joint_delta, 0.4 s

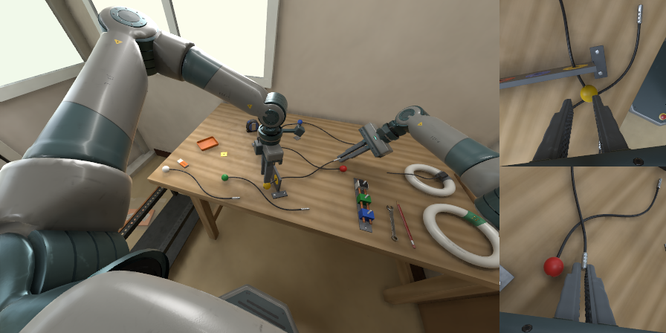R joints 80 23 -80 50 -71 77 -111, 785 -126 44, -3 53 -85, 74 58 33, 7. L joints 113 31 -120 118 -80 66 25, 520 139 86, -1 0 -100, -82 -58 0, 30. Torso joints 631. Camera 131 31 556, 63 28 -72, 40 -92 0

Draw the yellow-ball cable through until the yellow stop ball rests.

R498474495413483492439493 L525628449651420498445500
